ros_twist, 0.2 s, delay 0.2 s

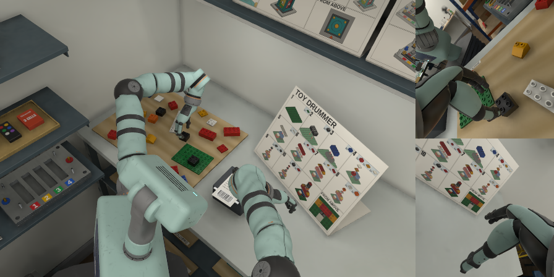R 461 86 186, 0 0 -100, 100 0 0, 81, tips 13 -10 103, 18 89 104, 3 90 105. L 289 572 62, 3 -1 -100, 67 75 1, 41, tips 13 -12 104, 18 -66 105, 3 -66 105. Base. Camera 134 -476 1140, 16 67 -73, 98 -22 1

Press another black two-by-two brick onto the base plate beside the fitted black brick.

right_twist: {linear: {x: 0.000, y: 0.000, z: 0.000}, angular: {x: 0.00, y: 0.00, z: 0.00}}
right_gripper: {position: 0.081}
right_thumb: {thumb_x: 0.000, thumb_y: 0.000, thumb_z: 0.000}
right_index: {index_x: 0.000, index_y: 0.000, index_z: 0.000}
right_middle: {middle_x: 0.000, middle_y: 0.000, middle_z: 0.000}
left_twist: {linear: {x: -0.001, y: 0.004, z: -0.003}, angular: {x: -0.02, y: 0.03, z: 0.00}}
left_gripper: {position: 0.042}
left_thumb: {thumb_x: 0.000, thumb_y: 0.000, thumb_z: 0.000}
left_index: {index_x: 0.000, index_y: 0.000, index_z: 0.000}
left_middle: {middle_x: 0.000, middle_y: 0.000, middle_z: 0.000}
cmd_vel: {linear: {x: 0.000, y: 0.000}, angular: {z: 0.00}}
